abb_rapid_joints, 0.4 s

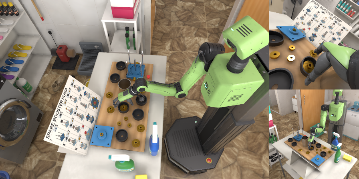R joints 16 -1 107 -78 2, 574 -143 72, 12 4 -99, 99 -2 12, 96, tips 15 -12 123, 24 104 125, 7 106 125, -10 40 66. Torso joints 731. Base. Camera 508 454 1169, -2 -54 -84, -99 13 -7
MoveAbsJ [15.8,-1.2,106.6,-78.3,1.8], vmax, fine, tool0;
g_MoveTo 96.0;
Set_thumb [14.6,-11.8,123.1];
Set_index [23.5,104.1,124.9];
Set_middle [6.5,106.3,125.1];
Set_ring [-9.9,40.5,66.1];
Set_torso [730.6];
Set_base [0.0,0.0,0.0];

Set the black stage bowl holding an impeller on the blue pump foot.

MoveAbsJ [2.5,-1.9,114.4,-57.6,1.9], vmax, fine, tool0;
g_MoveTo 95.9;
Set_thumb [14.7,-8.8,124.1];
Set_index [23.6,100.1,124.9];
Set_middle [6.5,101.3,125.1];
Set_ring [-9.9,40.5,66.2];
